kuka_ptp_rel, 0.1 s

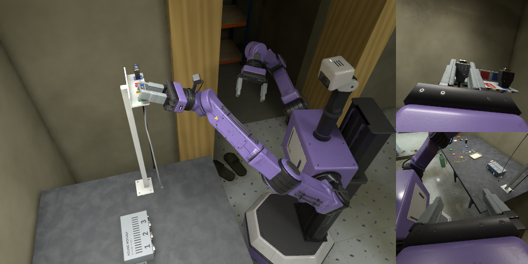R joints 144 76 87 120 131 77 -55, 336 -132 312, 18 87 -46, 98 -10 20, 94. L joints 130 11 81 50 3 60 63, 715 132 550, 88 22 42, 24 -97 0, 30. Torso joints 513. Camera 572 790 1057, -1 -69 -72, -100 2 0

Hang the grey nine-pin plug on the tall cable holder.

L: PTP_REL {A1 -0.19, A2 -0.20, A3 0.01, A4 -0.47, A5 -0.02, A6 -0.33, A7 0.14}
L: GRIP(19.9)
